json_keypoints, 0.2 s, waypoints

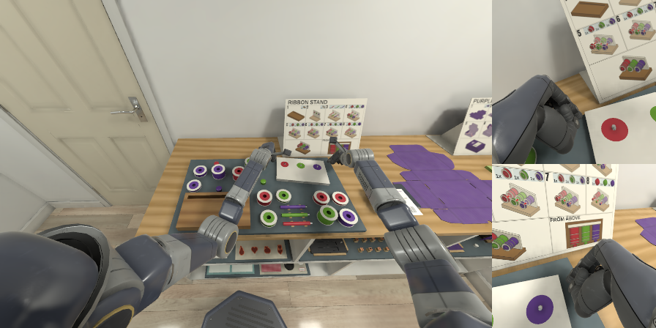R 777 -238 58, 26 32 -91, 88 -47 8, 0, tips 21 44 80, 17 48 125, 6 43 75, -10 40 66, -22 38 60. L 746 30 58, 38 -31 -87, -92 -24 -31, 0, tips 21 -44 80, 18 -47 124, 6 -44 74, -10 -40 66, -22 -39 60. Base. Head 14 45. Camera 114 19 628, 68 17 -71, 25 -97 0
{"right": {"points": [745.9, -276.6, 167.5, 768.3, -233.2, 57.5, 785.8, -242.6, 59.2], "thumb": [21.4, 44.3, 80.2], "index": [17.4, 48.4, 124.7], "middle": [5.9, 43.4, 74.5], "ring": [-9.5, 39.8, 66.5], "little": [-22.2, 38.3, 59.6]}, "left": {"points": [700.1, 66.8, 162.2, 736.4, 27.4, 54.4, 754.8, 32.3, 60.6], "thumb": [21.4, -44.0, 80.2], "index": [17.6, -47.4, 124.4], "middle": [6.2, -43.6, 74.3], "ring": [-10.3, -40.1, 66.1], "little": [-21.8, -39.0, 60.0]}, "base": [0.0, 0.0, 0.000], "head": [0.249, 0.790]}

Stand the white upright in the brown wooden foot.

{"right": {"points": [745.0, -275.9, 150.2, 767.5, -232.5, 40.2, 785.1, -241.9, 41.9], "thumb": [21.7, 44.4, 80.9], "index": [17.4, 48.8, 125.0], "middle": [6.0, 43.4, 74.9], "ring": [-9.5, 39.8, 66.4], "little": [-22.2, 38.3, 59.5]}, "left": {"points": [699.3, 65.6, 145.1, 735.8, 26.2, 37.3, 754.2, 31.1, 43.6], "thumb": [21.3, -44.4, 80.8], "index": [17.4, -48.3, 125.0], "middle": [6.0, -43.3, 74.4], "ring": [-10.3, -40.2, 66.0], "little": [-21.7, -39.0, 59.9]}, "base": [-0.1, 0.1, 0.000]}
